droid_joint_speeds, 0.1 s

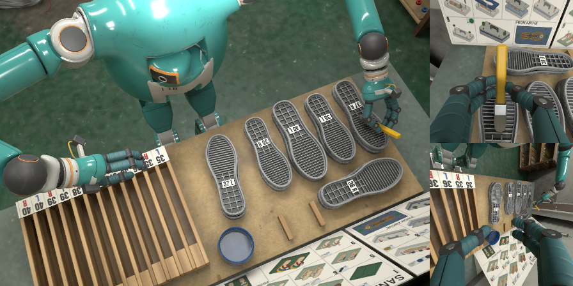R joints 74 94 -42 112 140 -70 -53, 396 -204 307, 1 71 -70, -1 70 71, 36, tips 0 -27 146, 12 26 147, -12 26 147. L joints -2 75 15 116 -120 53 -66, 478 476 115, 71 -1 -71, -2 -100 0, 10, tips 0 13 145, 12 -14 146, -12 -13 146. Torso joints 464. Base. Camera 719 -125 1118, -35 13 -93, 39 92 -2

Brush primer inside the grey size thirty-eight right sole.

[0.00, 0.02, 0.01, 0.01, 0.01, 0.01, 0.00, 0.72, 0.000, 0.000, 0.000, 0.000, 0.000, 0.000, 0.000, 0.000, 0.000, 0.88, -0.03, -0.73, -0.36, -0.12, 0.09, 0.07, 1.00, 0.000, 0.000, 0.000, 0.000, 0.000, 0.000, 0.000, 0.000, 0.000, 0.000, 0.000, 0.000, 0.00]
